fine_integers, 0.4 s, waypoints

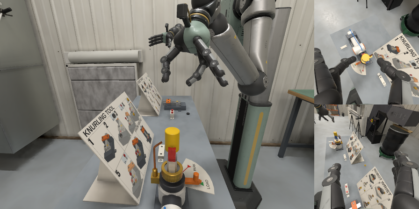R 506 -120 505, 42 83 -37, 91 -37 21, 126, tips 0 -75 145, 23 74 147, 0 74 147, -23 74 147. L 395 620 406, 31 49 -81, 85 -53 0, 51, tips 0 35 145, 23 -103 129, 0 -33 146, -23 -102 129. Base. Camera 405 993 475, 11 -93 -35, -99 -11 -3
50595,-11967,50545,-17885,-13979,-13932,12610,0,-7531,14509,2303,7363,14674,0,7363,14674,-2303,7363,14674,39511,61975,40601,-23974,-13222,-7729,5085,0,3513,14460,2303,-10261,12919,0,-3343,14615,-2303,-10247,12926,0,0,0

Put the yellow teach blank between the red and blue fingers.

done
